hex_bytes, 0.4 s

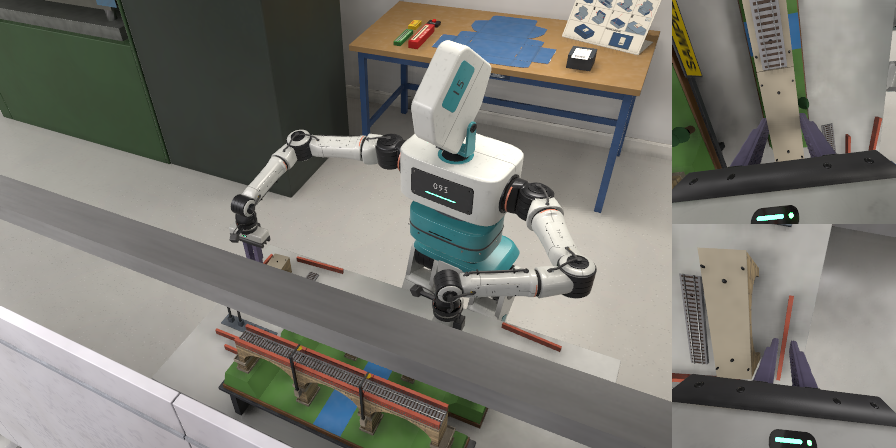R -378 1400 1465, 0 100 0, -88 0 48, 21. L 183 1287 970, 0 100 0, 48 0 88, 56. Base. Camera 1444, -5 64 76, 100 8 0

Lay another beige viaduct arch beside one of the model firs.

800800800800800800D5E800800800800800800788800800800
